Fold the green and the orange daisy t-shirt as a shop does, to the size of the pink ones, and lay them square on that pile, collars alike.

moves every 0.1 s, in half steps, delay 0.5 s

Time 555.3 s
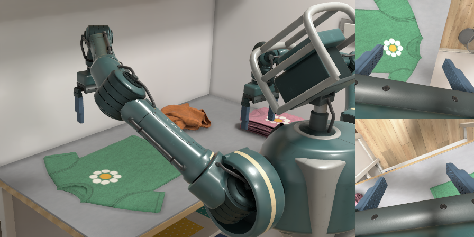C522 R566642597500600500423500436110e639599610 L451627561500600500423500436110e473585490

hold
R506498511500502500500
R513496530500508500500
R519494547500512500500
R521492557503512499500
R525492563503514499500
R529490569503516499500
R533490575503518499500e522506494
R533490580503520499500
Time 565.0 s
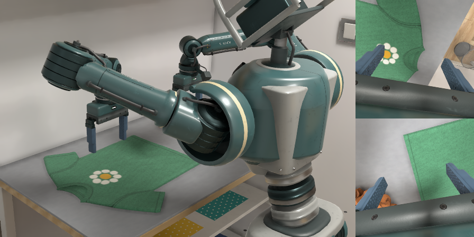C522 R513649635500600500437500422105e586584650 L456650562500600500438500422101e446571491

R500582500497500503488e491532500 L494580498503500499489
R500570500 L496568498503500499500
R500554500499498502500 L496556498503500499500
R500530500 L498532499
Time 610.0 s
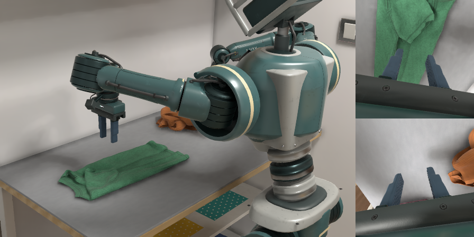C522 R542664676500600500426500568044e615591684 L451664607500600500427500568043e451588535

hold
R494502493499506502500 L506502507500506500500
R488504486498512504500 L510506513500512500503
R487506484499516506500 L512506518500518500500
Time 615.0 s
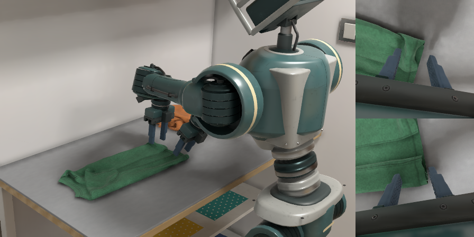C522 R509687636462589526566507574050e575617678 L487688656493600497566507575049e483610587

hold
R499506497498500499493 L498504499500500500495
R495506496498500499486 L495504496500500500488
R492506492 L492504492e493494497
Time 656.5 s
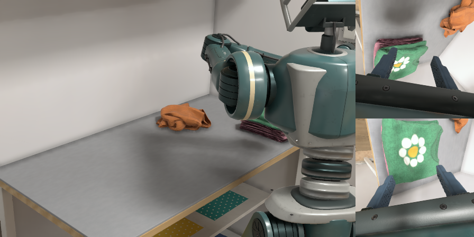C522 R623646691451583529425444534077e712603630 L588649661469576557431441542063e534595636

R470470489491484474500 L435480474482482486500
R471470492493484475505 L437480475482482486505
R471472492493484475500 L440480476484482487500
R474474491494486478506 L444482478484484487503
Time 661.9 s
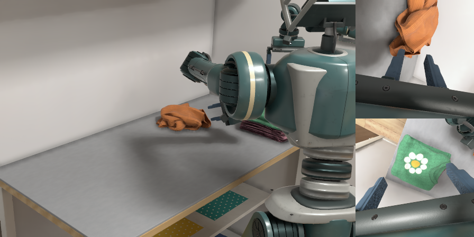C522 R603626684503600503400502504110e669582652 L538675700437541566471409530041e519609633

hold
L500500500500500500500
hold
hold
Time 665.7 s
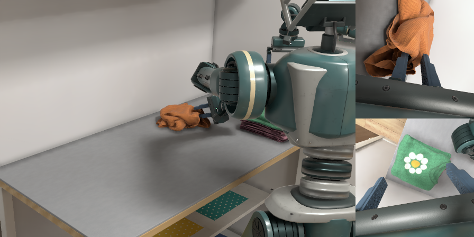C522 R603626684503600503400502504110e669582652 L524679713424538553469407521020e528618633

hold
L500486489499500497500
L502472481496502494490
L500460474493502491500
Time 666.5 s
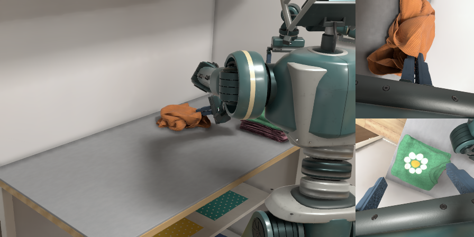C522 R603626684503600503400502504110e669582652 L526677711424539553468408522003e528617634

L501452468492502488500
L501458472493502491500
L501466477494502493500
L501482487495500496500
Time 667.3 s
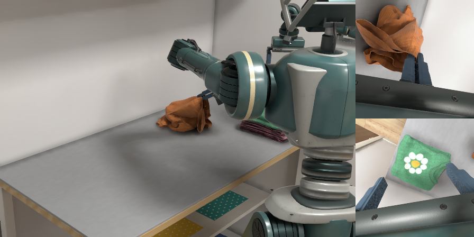C522 R603626684503600503400502504110e669582652 L526657698434556551456417534003e508598629

hold
hold
hold
hold
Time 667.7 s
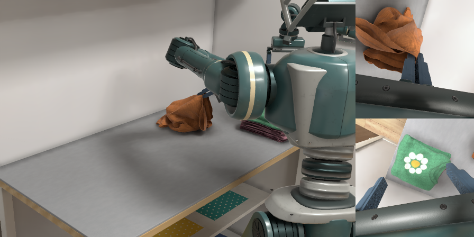C522 R603626684503600503400502504110e669582652 L526656697435557550455418535003e506597628

hold
hold
hold
hold
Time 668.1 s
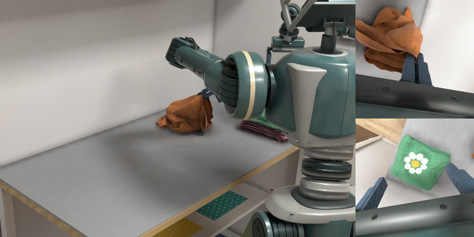C522 R603626684503600503400502504110e669582652 L526656697435557550455418535003e506597628

hold
hold
hold
hold
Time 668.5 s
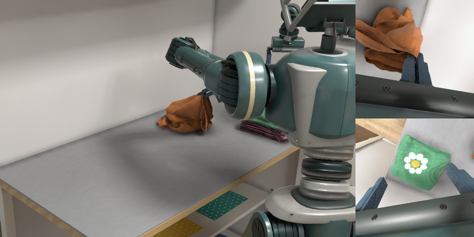C522 R603626684503600503400502504110e669582652 L526656697435557550455418535003e506597628

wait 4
L508472486499506497500
L517442475497512497500
L520428469497516497500
L520430469496516498500e476456479
L519432471498514499500e481452479
L519432471497514497500
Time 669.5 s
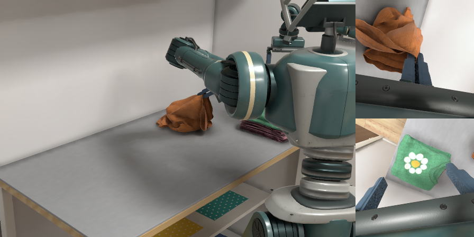C522 R603626684503600503400502504110e669582652 L526656697435557550455418535003e506597628

L519432471497514497500
L519432471496514498500
L519444471498514499500
L522458470498512499500
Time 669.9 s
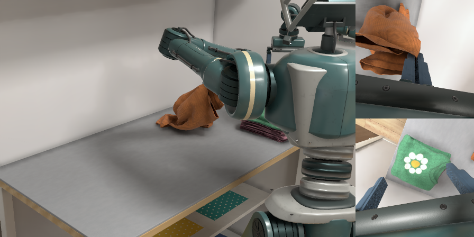C522 R603626684503600503400502504110e669582652 L531640690443559556458420542003e501589624

L526458465498514499500
L530452461498516499500
L532446457498518499500e492466477
L532446455496518498500e492464477
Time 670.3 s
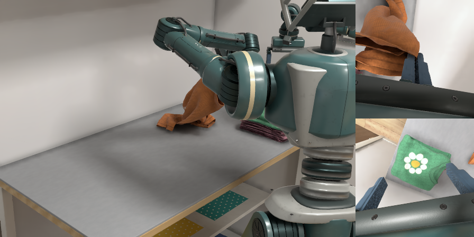C522 R603626684503600503400502504110e669582652 L535626684450562561461421548003e496580619

L532446455496518498500
L532450457498518499500
L527456464498516499500
L522464470498512499500
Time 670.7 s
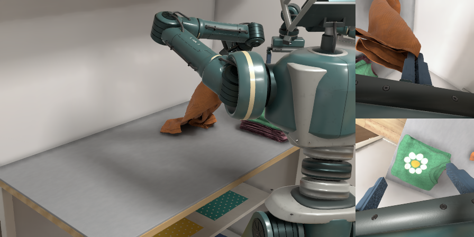C522 R603626684503600503400502504110e669582652 L541616676458562566466422552003e494575615

L512480483
L504494495500502500500
hold
hold
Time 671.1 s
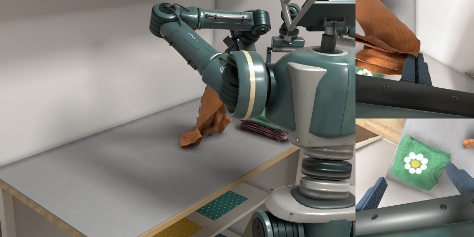C522 R603626684503600503400502504110e669582652 L548605666468564570473423558003e493569610

L500500500
B500500502
B500501511
B500503524
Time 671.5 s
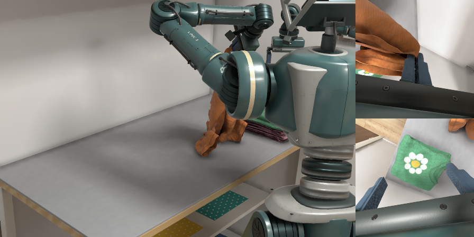C522 R603626684503600503400502504110e669582652 L550601663471564571475423559003e493566609

B499506537
B499508548
B499509558
B499510566
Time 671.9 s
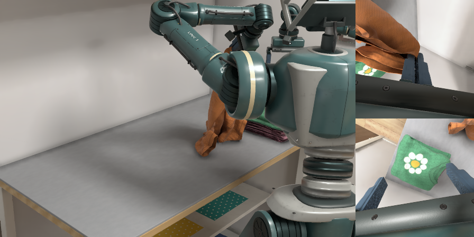C522 R602626684502600503400502504110e669582652 L549601663470564571475423559003e493566608

B498511572
B498512575
B498512576
B499512575
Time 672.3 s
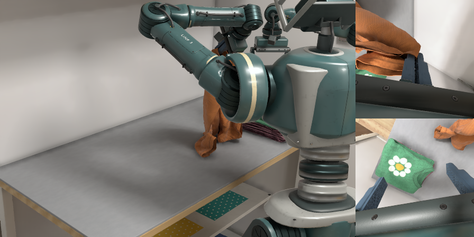C522 R584626683502600503400502492110e657582658 L534601655462564567468423556003e486566597

B499511573
B499510567
B498509560
B499508551
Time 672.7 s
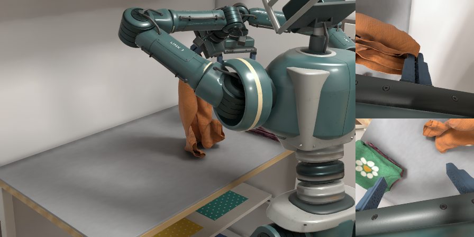C522 R553626674502600503405503470110e629582666 L510601637449564557457423547003e475566570

B499507541
B500505529
B500502516
hold
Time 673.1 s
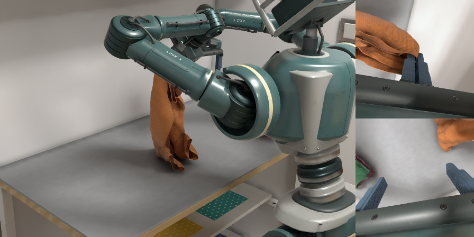C522 R524626660501600504413503451110e600582668 L490601614438564545448423537003e471566541

hold
hold
hold
hold
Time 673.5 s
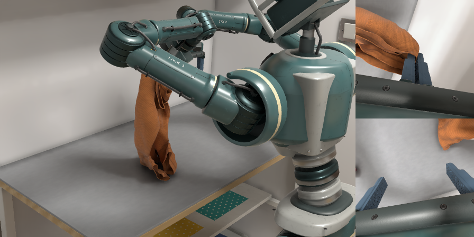C522 R510626650501600504419503441110e583582666 L482601600433564537444423531003e471566523

hold
hold
hold
hold
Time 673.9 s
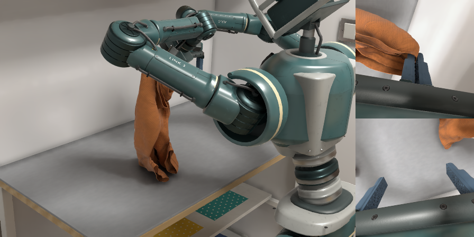C522 R510626650500600504419502441110e582582666 L482601600433564537444423531003e471566522

hold
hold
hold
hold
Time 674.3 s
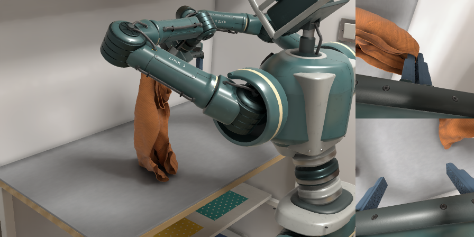C522 R510626650500600504419502441110e582582666 L482601600433564537444423531003e471566522

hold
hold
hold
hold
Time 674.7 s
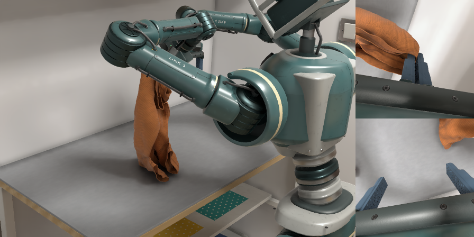C522 R510626650500600504419502441110e582582666 L482601600433564537444423531003e471566522

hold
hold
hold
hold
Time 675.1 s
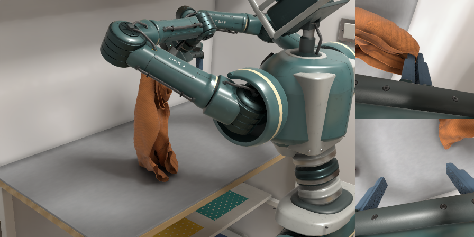C522 R510626650500600504419502441110e582582666 L482601600433564537444423531003e471566522

R500500496496506500500 L500502500500498496500
R502502490492510503495 L498502499501494494500
R501502487489512504500 L496502498500492491500
R502500486488514503494 L499504497500492491500
R501502483488516503500 L499504497500492489500
R502502481485518504497 L497504497498492488500
R502502481485518504500 L496504498498490488500
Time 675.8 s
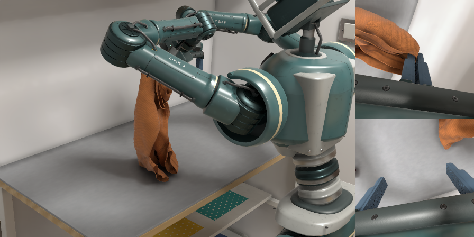C522 R510626649500600503418502442110e582582666 L482601600433565537443424531003e471566522

R502502481485518504500 L496506498499490487500
R500502480483520504500 L497506497499488487500
R500502480482522505495 L497506497499488487500
R501502478482522505500 L498506499500488485500
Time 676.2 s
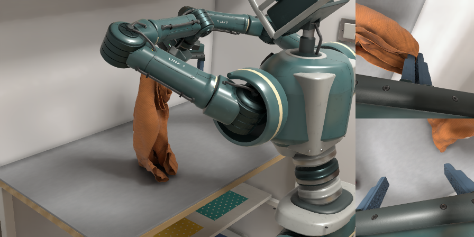C522 R511626646497600494413495451103e584584667 L481602600436569533436428527003e471567523

R501500478481522505500 L498506499500488485500
R501500477480522506500 L497504497500488485500
R501502477480524506495 L497504497498488484500
R500500476480524506500 L497506497498488484500
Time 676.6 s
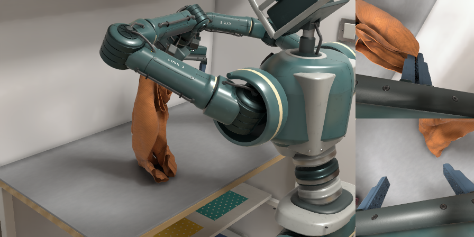C522 R511627642492598483407487465100e587586669 L480603599441576527428435523003e471568523

R499502478480524506500 L497508497499488482500
R500500476480526506500 L497506497501486483500
R501500477478526506495 L496504498501486483500
R501500477478524506500 L497506497498486484500
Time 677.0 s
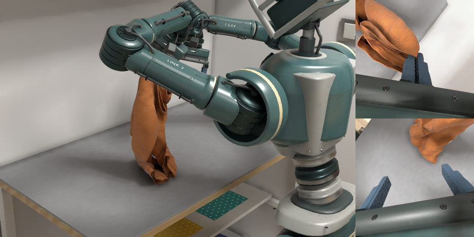C522 R511627637484595472404479484095e591590671 L480604599447582522419444516003e470569524

R500500476480524506500 L497506497499486482500
R500500476480526506500 L498506499499486482500
R499500478478526506495e530506506 L498506499499486482500
R501500478478526506500e526508505 L498506499498488484500
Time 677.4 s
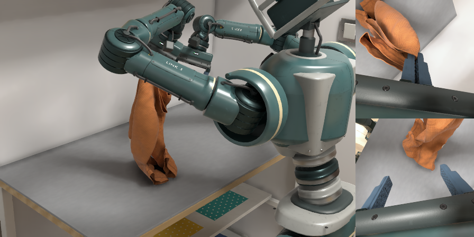C522 R511627632473589462404473506090e596594673 L479606598456588517411454508003e469571523

R501498478480526506500e526514505 L497504497498488484500
R499500478480524506500e524516504 L499504497499486482500
R498500480480524506495e524510504 L498504499501486483500
R499500482480524506500 L496504498500488485500
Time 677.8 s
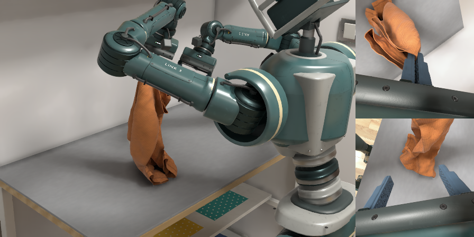C522 R511627627461580455408471528085e602597675 L478607598467593512406466499003e469572524

R499498482480524506500 L499504497498488484500
R501500483480524506500 L498504499498486484500
R501502483482522505495 L498506499500488485500
R501500483482522505500 L498504499500488485500
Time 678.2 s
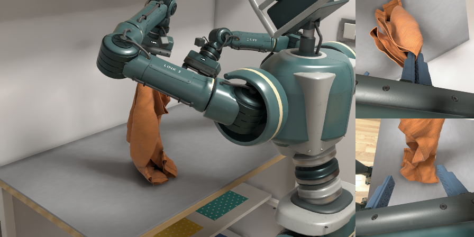C522 R510627622448571452417473550080e608599676 L478608597478597509403479490003e468574524

R499498482482522505500 L498502499500488485500e500500496
R500500485482520505500 L498502499499490487500
R502500486483518504495 L498502499499490487500
R502498486483518504500 L498504499499490487500
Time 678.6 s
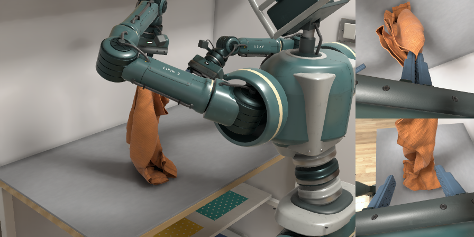C522 R510627618436561453429479568075e613601676 L478609597489599506402490481003e468576524

R499498487485518504500 L498504499498490488500
R498500488488516503500 L498502499500492489500
R500500489488514503495 L500502500500492489500
R500500491488514503500 L500502500500492491500
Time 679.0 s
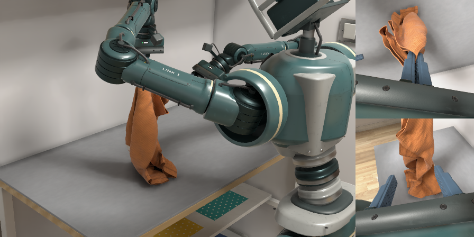C522 R510627615427552456442485580070e615603677 L477610597499600506404501473003e467577523

R501502492490512502500 L500502500499494493500
Re497510497
R501500498497502501500
hold
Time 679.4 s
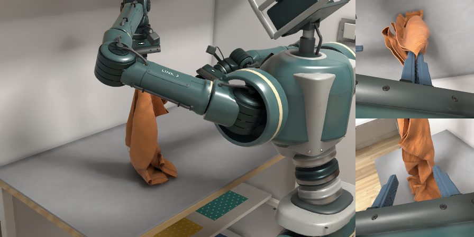C522 R510627612420545461453493588065e616607676 L477611597508600505406509466003e467578523

R500500500
hold
hold
R498500499
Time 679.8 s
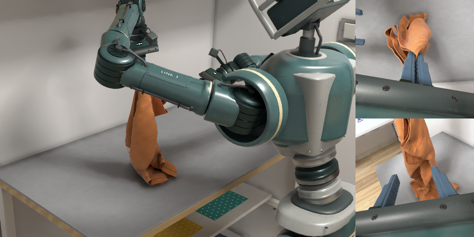C522 R510627610416541465461498592060e615612676 L477611597513599505408514462003e466579523

hold
hold
R501500498
hold
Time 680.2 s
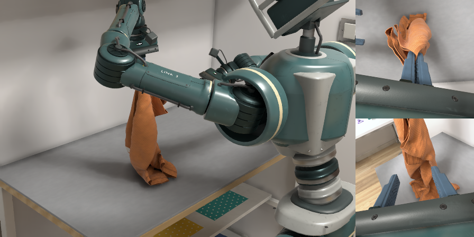C522 R510627610416541465461499592060e616612676 L477611597513599505408514462003e466579522

hold
hold
hold
hold
hold
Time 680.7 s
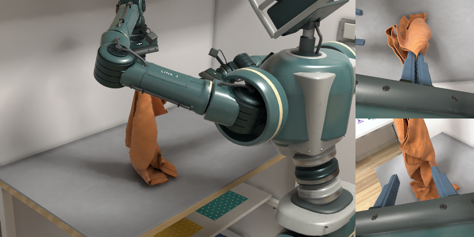C522 R510627610416541465461499592060e615612676 L477611597512599505408514462003e466579522

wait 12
L500498500503492503500
L500496500504486506500
L501494498507482509500
L501494498508480512500
L501494498508478512500
L500494500508476512500
L500494500509474515500
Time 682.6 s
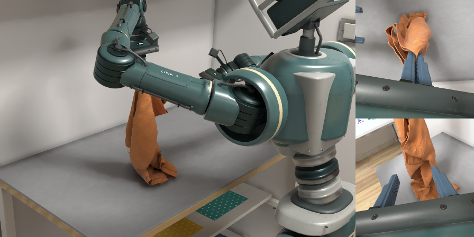C522 R510627610416541465461499592060e615612676 L477611597511599507410512459003e466579522

L499492497508472517500
L499492497508472517500
L501492498511472516500
L501492498511472516500
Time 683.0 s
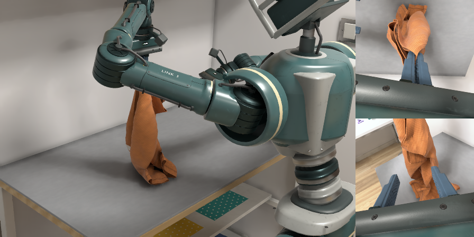C522 R510627610416541465461499592060e615612676 L477610596501599513416507447003e466577519

L500492496508472517500
L499492497508474517500
L499492497509476515500
L501492498508476512500e508482501
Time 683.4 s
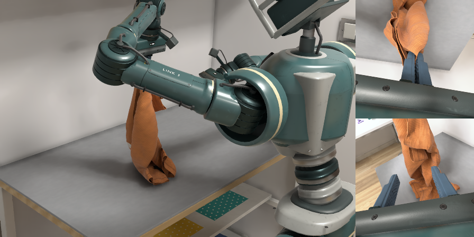C522 R510627610416541465461499592060e615612676 L477608596485597518428502431003e467575517

L502492496506478511500
L501494498506482511500
L499496497505486509500
L499498497502490505500
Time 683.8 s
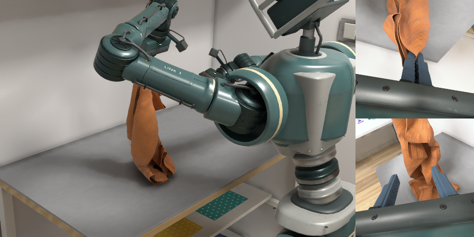C522 R510627610416541465461499592060e615612676 L477606595470593521443500418003e468573516

L500498500501496503500
hold
L500500500
hold
